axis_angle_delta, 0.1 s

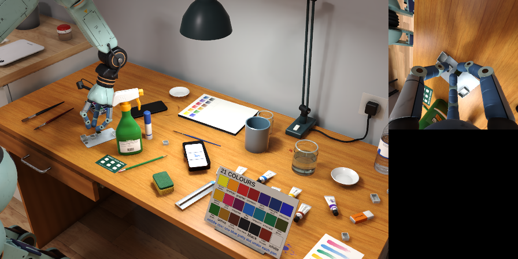R 367 -74 788, -39 13 -91, 87 -29 -41, 18, tips 0 -18 146, 15 9 145, -14 8 145. Base. Camera -486 -1078 1615, 68 47 -56, 56 -83 -1

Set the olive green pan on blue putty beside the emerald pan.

rotation: 0.01 -0.20 0.98 0.3; gripper: 2.3; thumb: 0.0 -0.2 0.1; index: 0.2 0.1 0.1; middle: -0.2 0.1 0.1
base: 0.0 0.0 0.0
